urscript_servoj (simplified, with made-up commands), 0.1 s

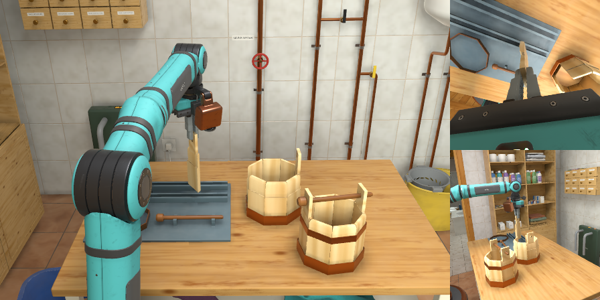R joints 6 10 78 0 92 137, 754 -73 236, 0 1 -100, 60 -80 0, 8. Camera -487 -275 829, 89 8 -46, 8 -100 -2
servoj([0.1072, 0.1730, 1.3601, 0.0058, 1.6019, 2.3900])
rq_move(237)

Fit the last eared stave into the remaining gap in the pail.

servoj([0.2145, 0.1663, 1.3704, -0.0001, 1.6055, 2.5702])
rq_move(255)
